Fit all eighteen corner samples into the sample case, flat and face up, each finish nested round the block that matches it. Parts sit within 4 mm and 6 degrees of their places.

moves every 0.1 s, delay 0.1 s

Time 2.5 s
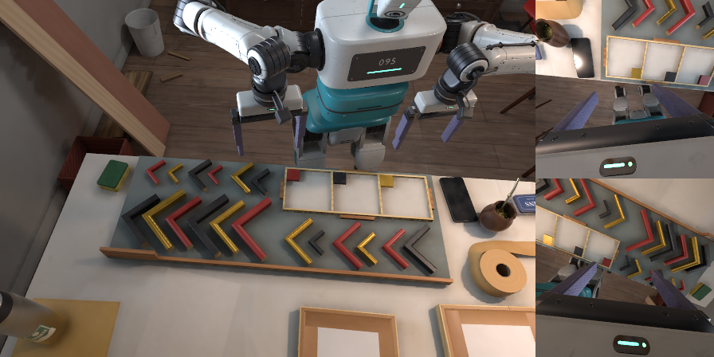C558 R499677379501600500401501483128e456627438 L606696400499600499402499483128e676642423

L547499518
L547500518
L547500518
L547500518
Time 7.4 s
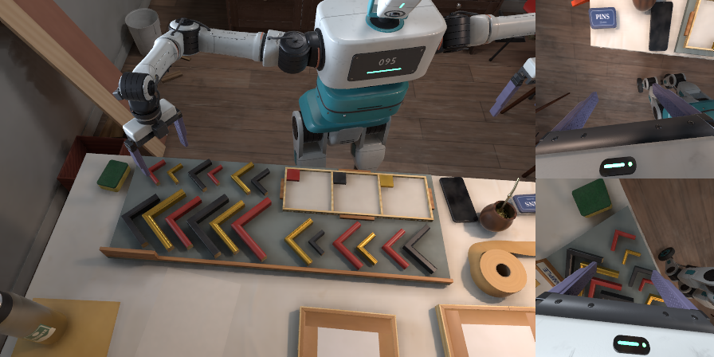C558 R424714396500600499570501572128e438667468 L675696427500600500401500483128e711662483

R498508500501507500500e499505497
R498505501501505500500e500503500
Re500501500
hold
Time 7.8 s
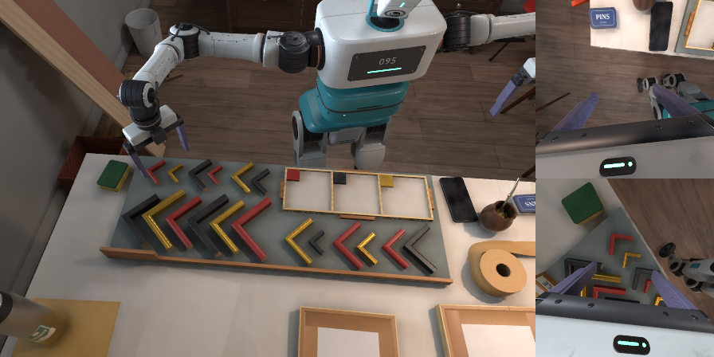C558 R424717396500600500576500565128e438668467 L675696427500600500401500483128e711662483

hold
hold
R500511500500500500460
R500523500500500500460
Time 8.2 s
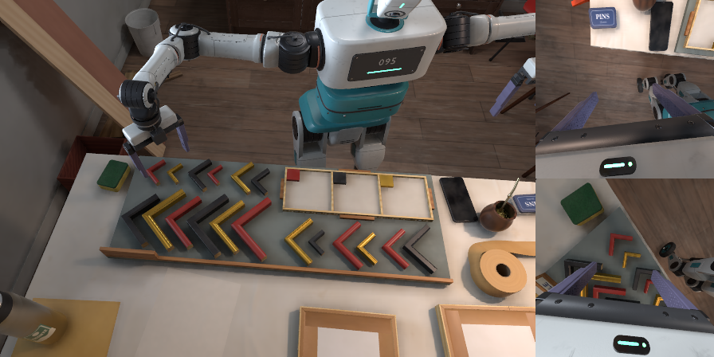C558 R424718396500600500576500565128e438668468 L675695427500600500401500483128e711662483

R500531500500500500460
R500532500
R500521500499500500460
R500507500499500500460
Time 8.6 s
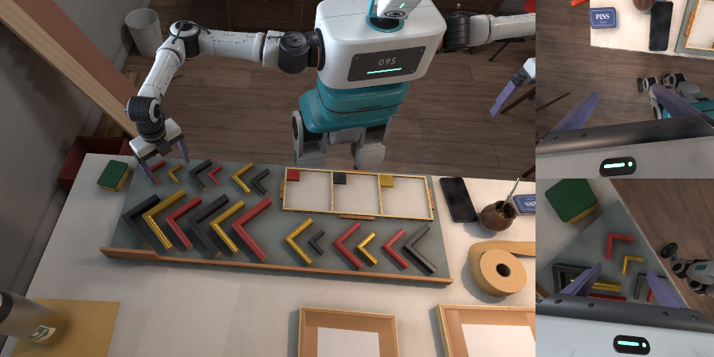C558 R424730396500600500576500565087e439668470 L675695427500600500401500483128e711662483

R500500500500500500460
R500499500500500500460
hold
hold
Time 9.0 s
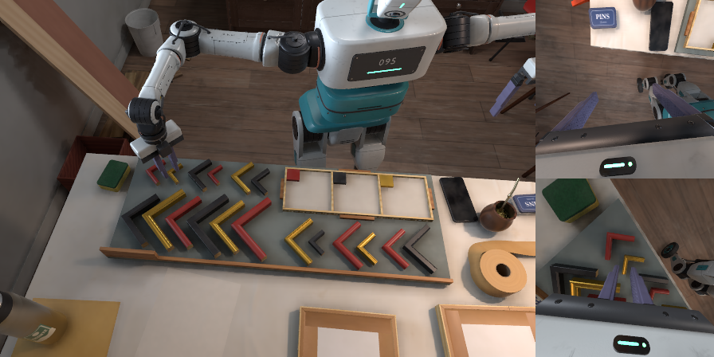C558 R424731396500600500576500565026e439668470 L675695427500600500401500483128e711662483

R500513501
R500525501e500503502
R500521500
R500510499
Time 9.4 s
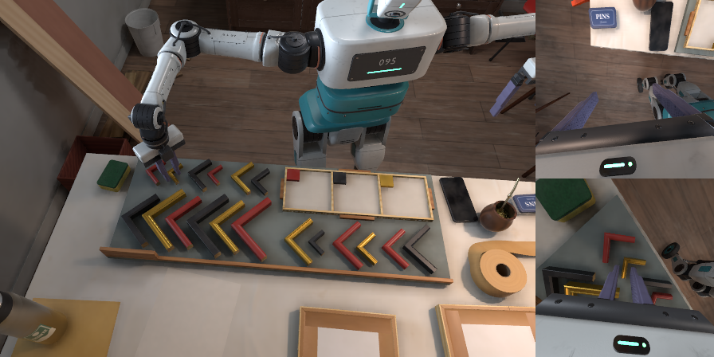C558 R424738396500600500576500565026e439668470 L675695427500600500401500483128e711662483

R500504500
hold
hold
hold
R500500500500500500483
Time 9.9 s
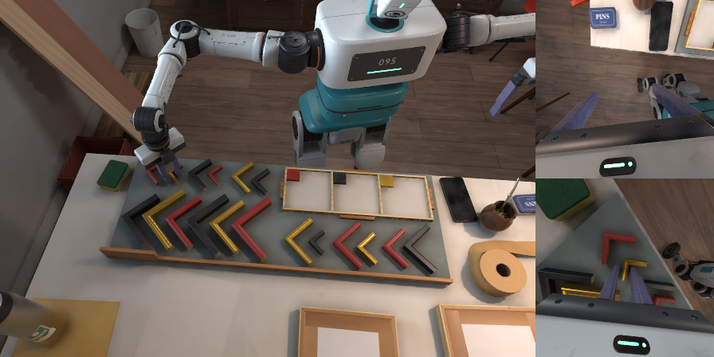C558 R424739396500600500576500565026e439668470 L675695427500600500401500483128e711662483

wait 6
R500500500500500500497
hold
hold
R500488500
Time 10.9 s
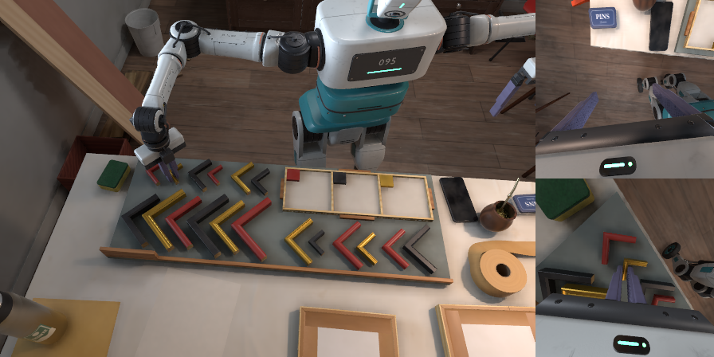C558 R424739396500600500576500565011e439668470 L675695427500600500401500483128e711662483

R501476500500499500500
R508471497500496500500
R517472492500492500500
R531479486500487500500
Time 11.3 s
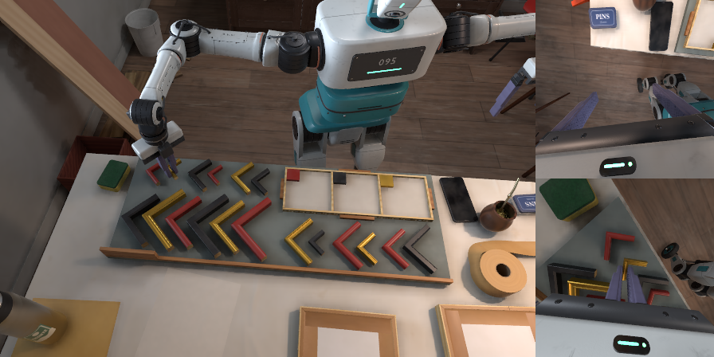C558 R426729395500600499573500568011e439668469 L675695427500600500401500483128e711662483

R544488482501482500500
R554496480501478500500e498505477
R559499480500476499500e499506474
R562500481500475499500
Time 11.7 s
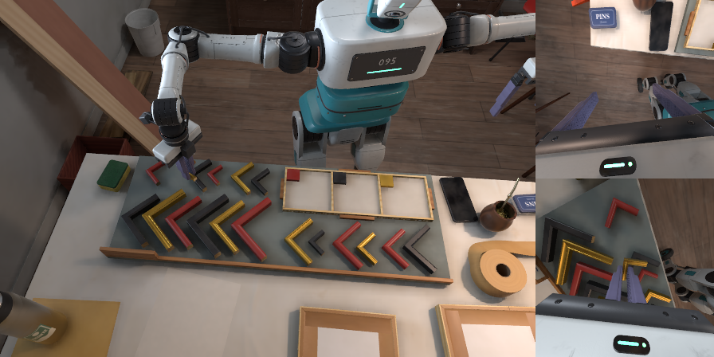C558 R446724387499600500550500586011e438669460 L675695427500600500401500483128e711662483

R564500482500475499500
R565500484500475500500
R565500487500475500500
R566500489500475499500
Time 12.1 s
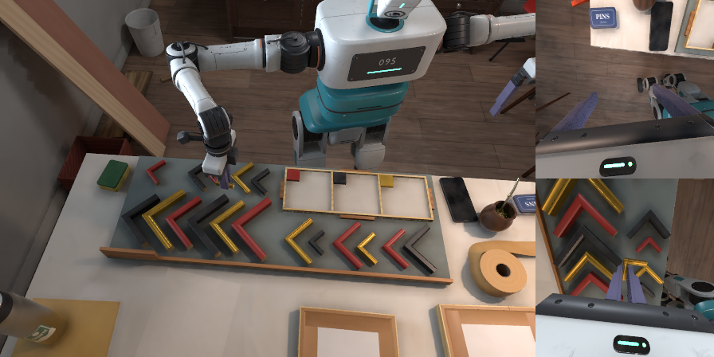C558 R475724380499600500514500599011e440671442 L675695427500600500401500483128e711662483

R567500491500475499500
R568500493500475499500e520503449
R568500495500475499500e525502449
R567500497500475499500e531500449
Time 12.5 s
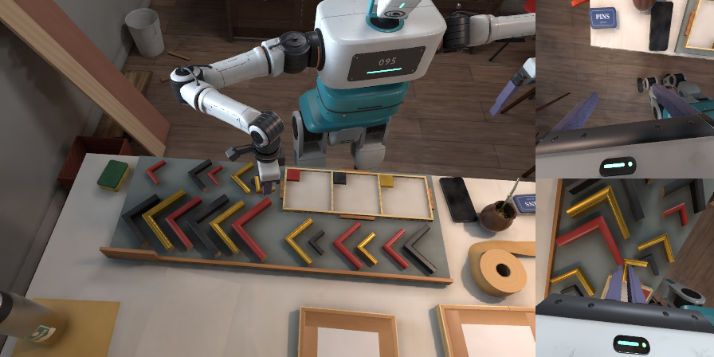C558 R505724377500600500476500597011e449673420 L675695427500600500401500483128e711662483

R567500499500475499500
R568499501500475499500
R567500504500475499500
R567500506500475499500
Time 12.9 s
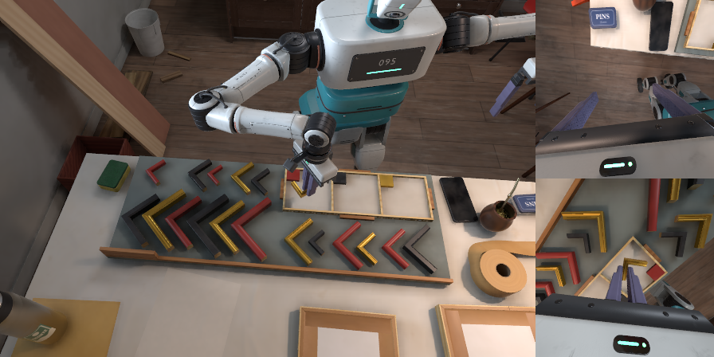C558 R534724377500600500441500581011e468673399 L675695427500600500401500483128e711662483

R566500508500475499500e553493466
R565500510500475499500e555486473
R564500512499475499500e557489478
R563501514499475499500e558495483
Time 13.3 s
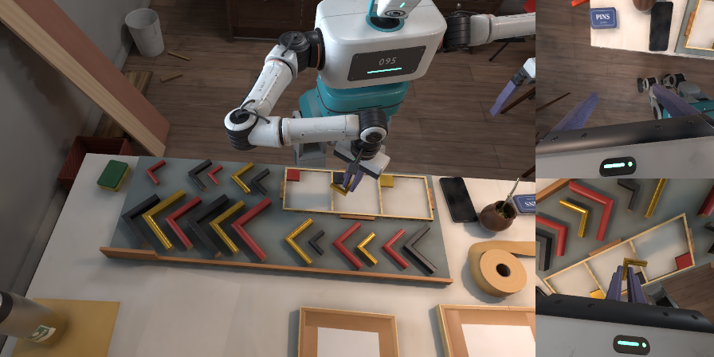C558 R563724381499600500415499552011e493669386 L675696427500600500401500483128e711662483

R561502515500476499500
R555505515500478499500
R547508514500480499500
R533510510500486499500
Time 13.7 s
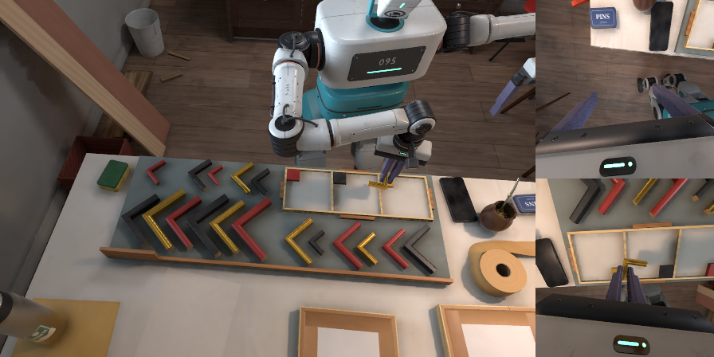C558 R589726388499600500402499519011e517669383 L675695427500600500401500483128e711662483

R520509506500491499500
R509505503
hold
R500501500
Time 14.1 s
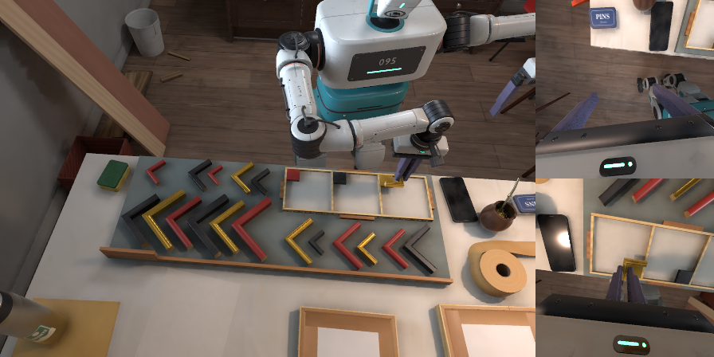C558 R596729390500600500400500508011e522670383 L675695427500600500401500483128e711662483

hold
hold
hold
R500511501
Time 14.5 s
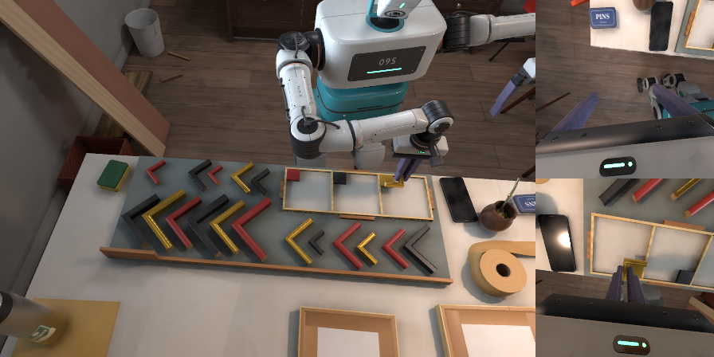C558 R596729390500600500400500508011e522671383 L675695427500600500401500483128e711662483

R500521502
R499520502
R499512501
R498506503
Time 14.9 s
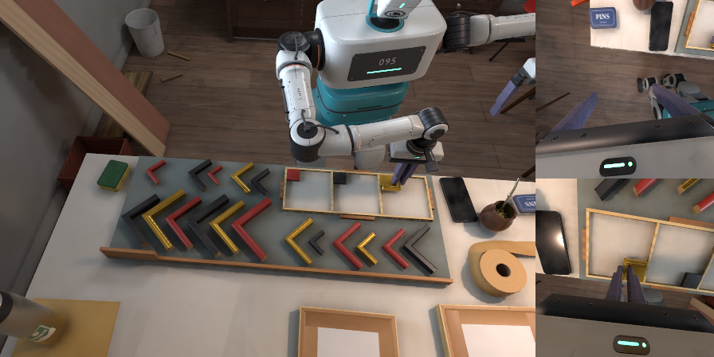C558 R596736391500600500400500508011e522675383 L675695427500600500401500483128e711662483

R497502504
hold
R499500501
hold
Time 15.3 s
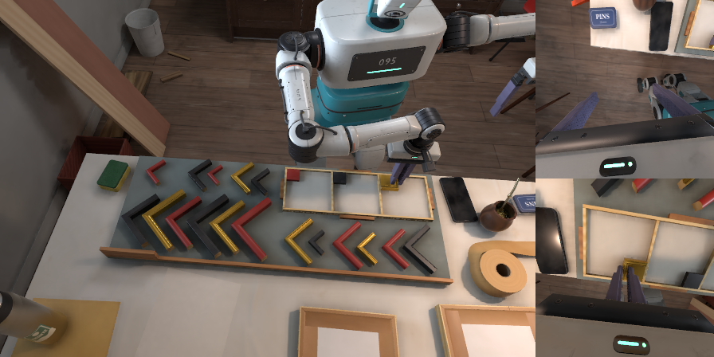C558 R595737392500600500400500508011e521675383 L675695427500600500401500483128e711662483

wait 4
R499500501
hold
hold
R500500501500500500513
hold
hold
hold
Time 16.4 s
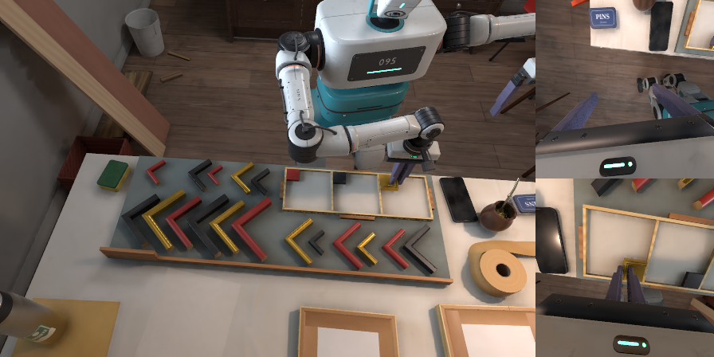C558 R595737393500600500400500508024e521675383 L675695427500600500401500483128e711662483

hold
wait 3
R500490500500500500503
R499481499500501500500
R496477494500507500500
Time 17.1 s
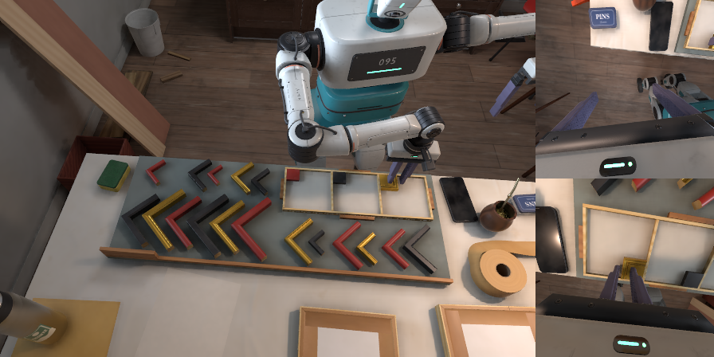C558 R595734393500600500400500508024e521673383 L675695427500600500401500483128e711662483

R493478487500515500500
R488484477500526500500
R484491469500536500500
R481496463500544500500
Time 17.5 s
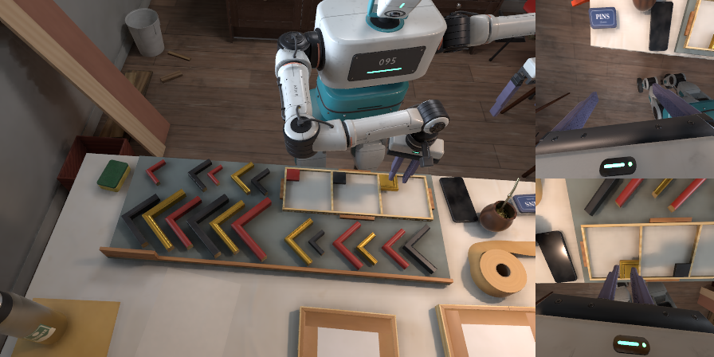C558 R591726385500600500407500537027e516669383 L675695427500600500401500483128e711662483

R479499460500548500500
R478500458500549500500
R478500458500549500500
R478500459500549500500
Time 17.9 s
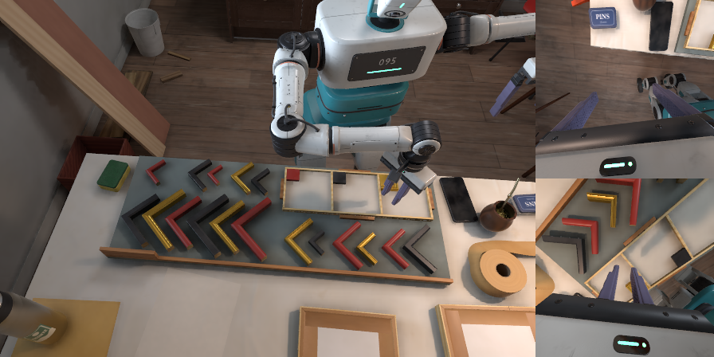C558 R582725367500600500456500590027e509669383 L675695427500600500401500483128e711662483

R478500459499549500500
R478501458499549500500
R478503459499549500500
R480506462499545500500
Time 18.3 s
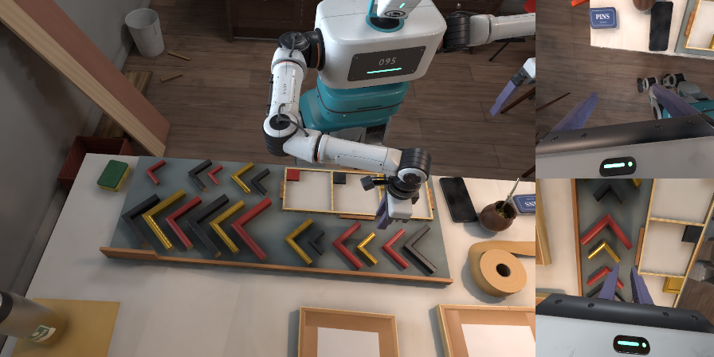C558 R572725349500600500530500596027e506668383 L675695427500600500401500483128e711662483

R483508468499538500500
R488509477499527500500
R493509485499517500500
R497506493500508500500
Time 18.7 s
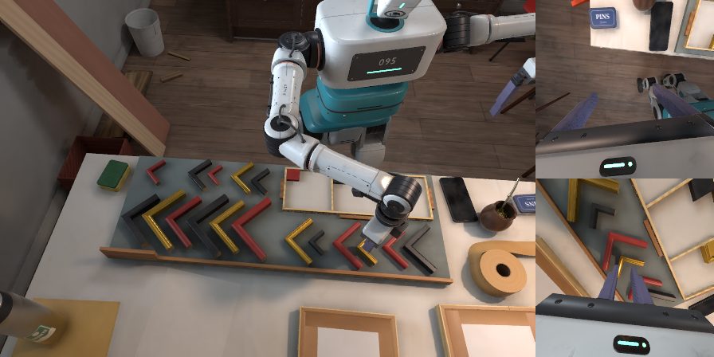C558 R566729336500600500573500569027e507670383 L675695427500600500401500483128e711662483

hold
R501500500499500500500
hold
hold
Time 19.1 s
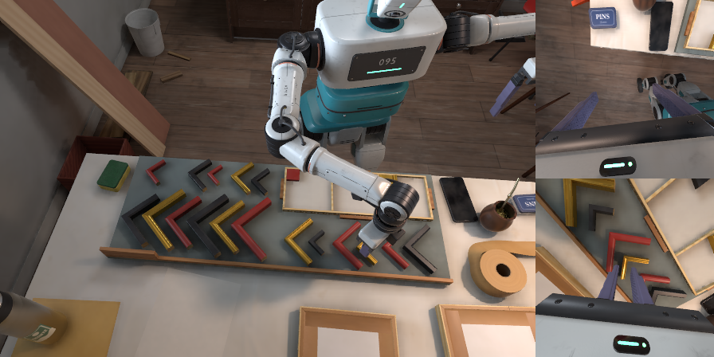C558 R565730335500600500576500565027e507670383 L675695427500600500401500483128e711662483

R500513500
R500524499
R500522500
R501511500
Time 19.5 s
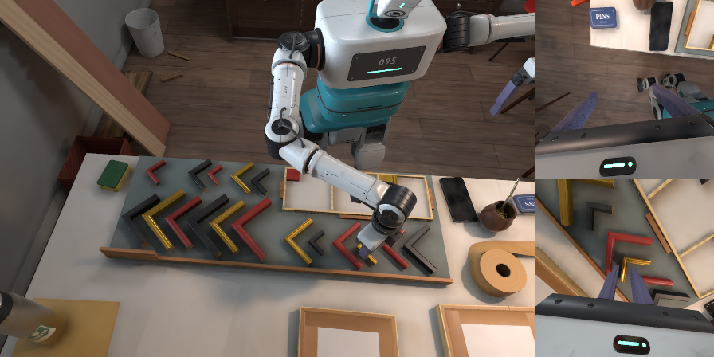C558 R565737335500600500576500565027e507674383 L675695427500600500401500483128e711662483

R500504500
R500501500
hold
hold
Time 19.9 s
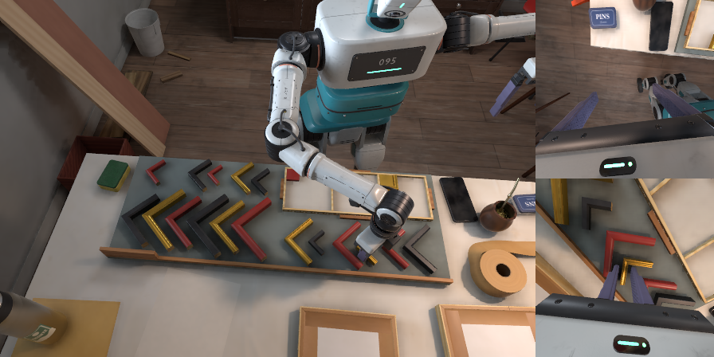C558 R565738335500600499576500565027e507674383 L675695427500600500401500483128e711662483

R500500500501500500482
hold
hold
hold
hold
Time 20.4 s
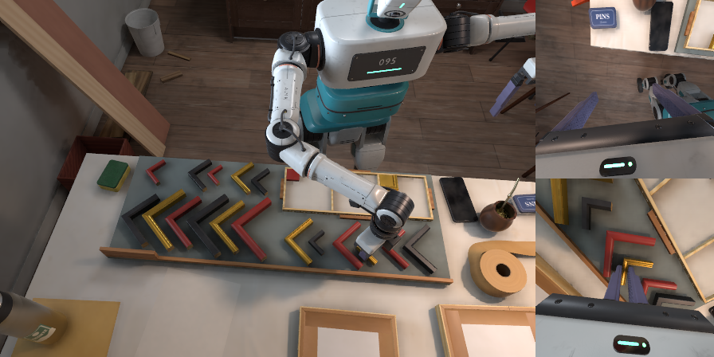C558 R565738335500600500576500565012e507674383 L675695427500600500401500483128e711662483

hold
R500488500500500500497
R500476501500499500497
R503470505499493500497
R507471511500485501497
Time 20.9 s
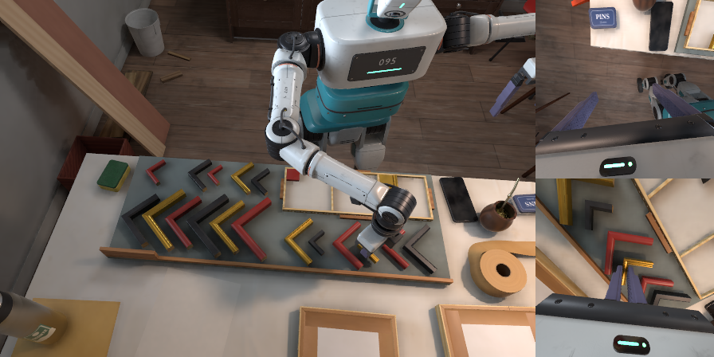C558 R566732336500600500574500567012e507670383 L675695427500600500401500483128e711662483

R514479521500474501505
R519489529500464500500
R522496534500456500500
R524498536501452500500
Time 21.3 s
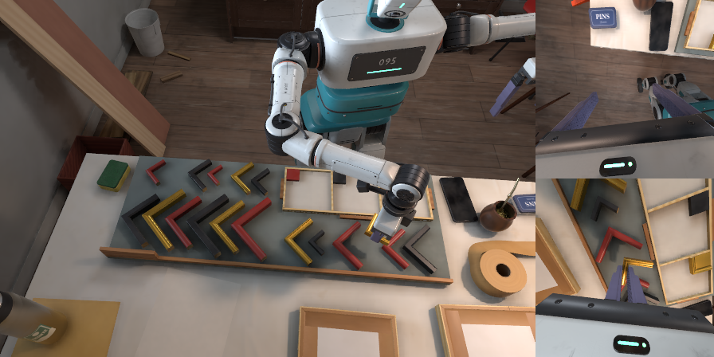C558 R572724346500600499538501593012e508668383 L675695427500600500401500483128e711662483

R525500538501451500500
R525501539501451500500
R525500538501451500500
R524500538501451501500
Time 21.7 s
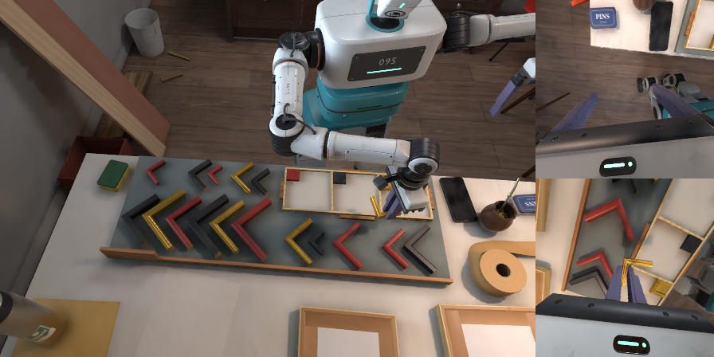C558 R583724363500600499464501593012e512668383 L675695427500600500401500483128e711662483

R524501538501450501500
R524503537500451500500
R523506534500456500500
R520508530501462500500
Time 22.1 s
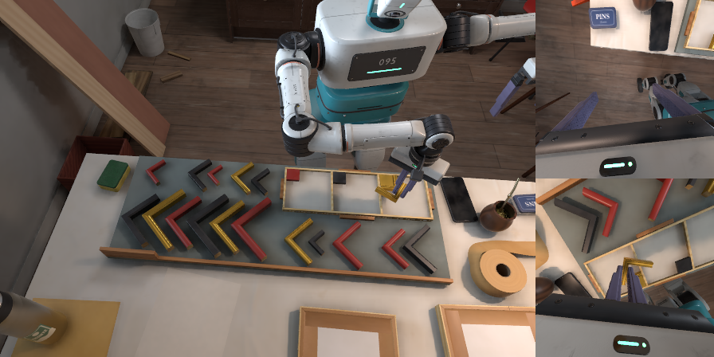C558 R594725379500600499410500544012e521669383 L675695427500600500401500483128e711662483

R514509522501472500500
R508509513501482500500
R504506506500491500500
hold
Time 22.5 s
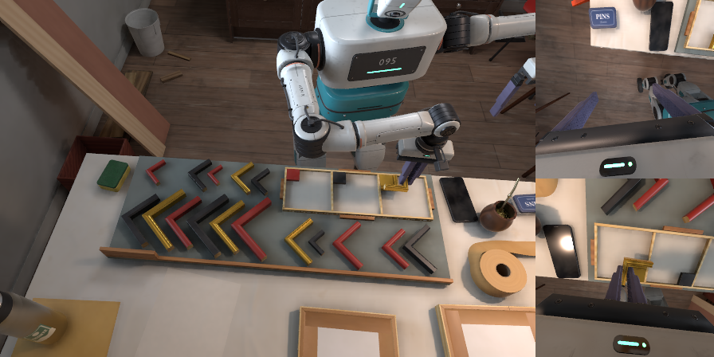C558 R599728387499600500400499508012e525670383 L675695427500600500401500483128e711662483

hold
hold
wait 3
R500500499
hold
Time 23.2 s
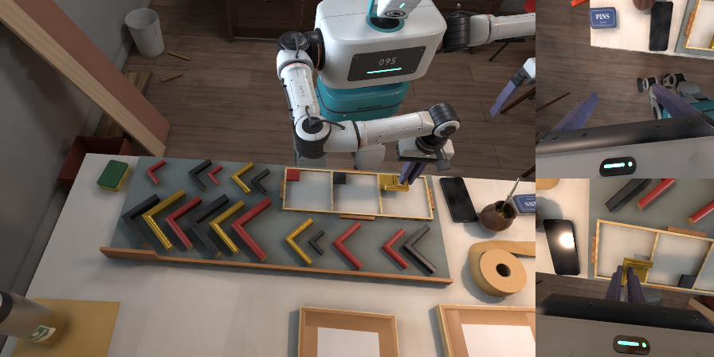C558 R599729387500600500400500507012e525670383 L675695427500600500401500483128e711662483

hold
hold
R500509501
R500518502
R499517502
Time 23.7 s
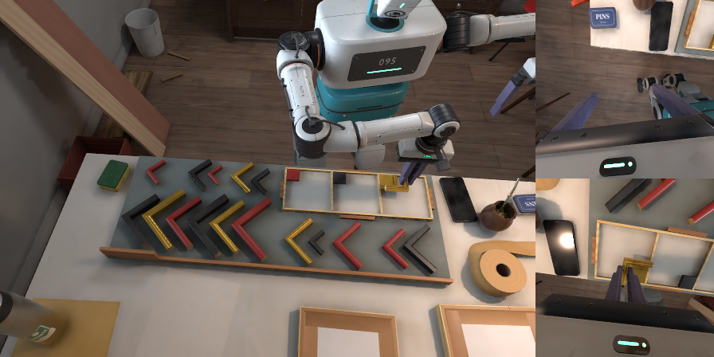C558 R599731388500600500400500507012e525673383 L675695427500600500401500483128e711662483

R499511501500500499500
R498506502
R496502504
hold
